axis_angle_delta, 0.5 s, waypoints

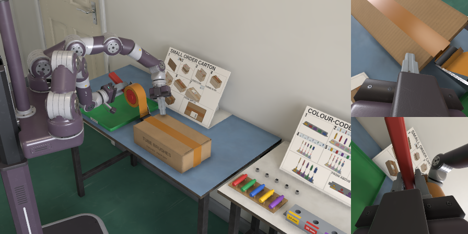R 437 212 951, 95 32 0, 12 -36 93, 26. L 557 27 877, -16 -63 -76, -77 57 -30, 0. Base. Camera -179 -1632 2014, 37 76 -54, 90 -43 0

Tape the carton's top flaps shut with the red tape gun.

right position: 0.3 -0.8 -1.5; rotation: -0.98 -0.19 0.00 2.7; gripper: 0.0
left position: -0.1 0.1 -0.9; rotation: 0.94 0.11 0.33 0.7; gripper: 0.0
base: 0.0 0.0 0.0
